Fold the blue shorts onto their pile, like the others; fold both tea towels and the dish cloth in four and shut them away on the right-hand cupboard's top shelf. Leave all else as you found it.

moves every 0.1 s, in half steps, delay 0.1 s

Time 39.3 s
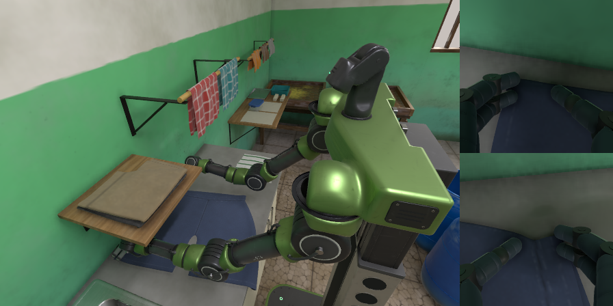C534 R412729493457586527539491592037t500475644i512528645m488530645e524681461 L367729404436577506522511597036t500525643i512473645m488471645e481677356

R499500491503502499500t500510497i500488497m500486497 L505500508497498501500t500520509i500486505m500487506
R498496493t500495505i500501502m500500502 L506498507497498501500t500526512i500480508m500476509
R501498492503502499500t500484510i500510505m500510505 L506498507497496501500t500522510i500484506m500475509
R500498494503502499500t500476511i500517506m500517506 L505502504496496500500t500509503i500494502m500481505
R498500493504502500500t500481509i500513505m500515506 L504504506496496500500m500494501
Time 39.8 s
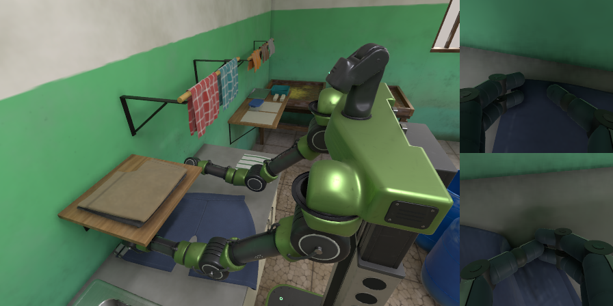C534 R412729491458586529540489591000t500497637i512508641m488508641e524681460 L368729406436576502520514597030t500523644i512477646m488475647e481677357

R498500493504502500500t500489504i500508503m500513505 L504504506t500492498i500507498m500511497
R499502491504502500500t500497501i500502501m500506503 L504502506t500482493i500516495m500522493
R499502491503502499500t500505499i500496499m500499500 L504502506t500470485i500525490m500532488
R499504491503502499500t500513495i500490497m500491497 L504500506t500468481i500527487m500532486
Rt500523489i500481493m500481493 L503500508t500478487i500520491m500523490
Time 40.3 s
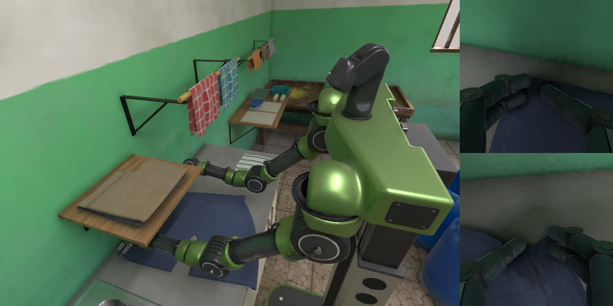C534 R411729490459585532541486590024t500480645i512521646m488521646e523682459 L368729407435576500518516597003t500508639i512489642m488486643e482677359

R500502494t500530482i500475489m500473488 L503498508t500490497i500512496m500512496
R500500494t500525484i500477489m500475489 L504496506t500494499i500509498m500509498
R499498491t500517490i500483492m500482492 L504496506t500516511i500490507m500490507
R499498491t500513494i500485494m500485494 L504498506t500509507i500497503m500496504
R499496491t500486511i500507506m500507506 L502498507t500495499i500508497m500507498
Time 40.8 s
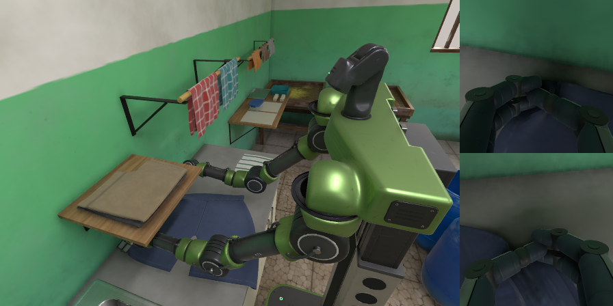C534 R411729488459585533542485590000t500503634i512503640m488503640e523682458 L368729409435576500518516597000t500500637i512496642m488496642e482677359

R497498490t500487510i500506506m500506506 L502500507t500476484i500523488m500521489
R497498490t500490509i500504505m500504505 L503500508t500473480i500524486m500524487
Rt500495505i500499502m500500503 Lt500476483i500521488
Rt500502501i500496500m500498501 Lt500480486i500519489
Rt500505500i500495500m500496500 L502498501
